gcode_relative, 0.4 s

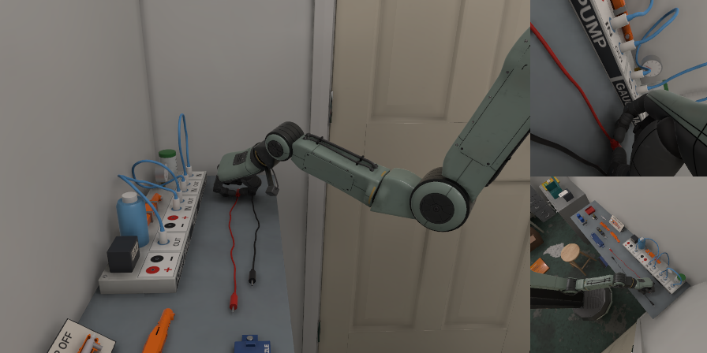R 736 -60 6, 29 -52 -81, 92 38 9, 0, tips 22 44 128, 30 69 130, 8 52 79, -13 49 71. Base. Camera 105 768 467, 51 -77 -37, -84 -55 0

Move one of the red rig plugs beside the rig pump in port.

G91 G1 X10.7 Y2.7 Z12.5
M100 (thumb) 0.9 -2.1 1.2
M100 (index) -0.2 1.4 0.8
M100 (middle) 0.1 2.1 -2.8
M100 (ring) 0.0 1.1 -3.3
